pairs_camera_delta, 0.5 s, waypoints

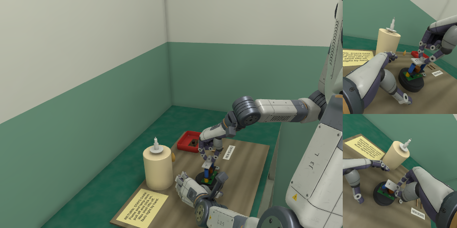R 132 152 1011, 2 89 45, -90 -18 39, 4, tips 15 33 124, 15 61 125, 7 44 66, -10 42 59, -21 41 53. L 104 239 995, 40 9 91, 84 35 -41, 96, tips 15 24 116, 21 -118 116, 5 -119 118, -12 -119 114, -28 -115 94. Base. Camera 696, -6 -90 -43

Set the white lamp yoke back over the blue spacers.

R: position x=+1 y=+7 z=+3 grip=-4 thumb thumb_x=+1 thumb_y=+5 thumb_z=-1 index index_x=+1 index_y=-5 index_z=-1 middle middle_x=+0 middle_y=+0 middle_z=+0 ring ring_x=+0 ring_y=+0 ring_z=+0 little little_x=+1 little_y=+0 little_z=+0 | L: position x=+0 y=+0 z=+0 thumb thumb_x=+0 thumb_y=+0 thumb_z=+0 index index_x=+0 index_y=+0 index_z=+0 middle middle_x=+0 middle_y=+0 middle_z=+0 ring ring_x=+0 ring_y=+0 ring_z=-1 little little_x=+0 little_y=+0 little_z=+0 | base forward=+0 left=+0 turn_left=+0.0
